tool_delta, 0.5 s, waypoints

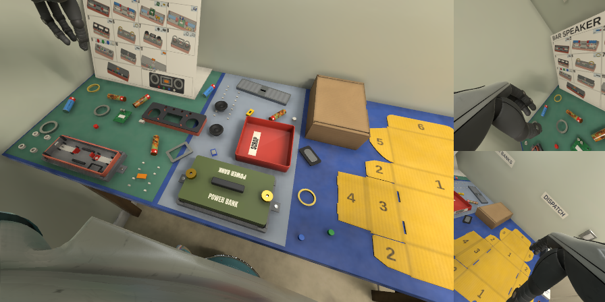R 500 157 2, 0 100 0, 31 0 95, 96, tips 15 -12 123, 21 106 124, 4 106 125. L -345 222 446, -15 99 3, 88 14 -45, 26, tips 15 -26 124, 24 -67 126, 6 -67 125. Base. Head 18 57. Camera 470, 0 84 54, 100 0 0

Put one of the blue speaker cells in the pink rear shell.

R500500500 L463346618504496447501t500500500i499500500m500500500 B500500500
